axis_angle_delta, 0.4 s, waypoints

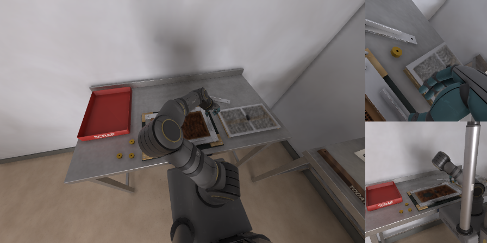R 425 -112 67, 1 0 -100, 14 -99 0, 33, tips 12 17 105, 20 62 106, 5 62 106. Base. Head -12 54. Camera 11 145 629, 57 -12 -81, -20 -98 0

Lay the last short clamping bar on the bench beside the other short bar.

position: -2.0 1.4 -1.2; rotation: -0.03 0.05 -1.00 8.6; gripper: 3.3; thumb: 0.0 0.0 0.0; index: 0.0 -0.1 0.0; middle: 0.0 0.0 0.0
base: 0.0 0.0 0.0
head: -0.1 0.0
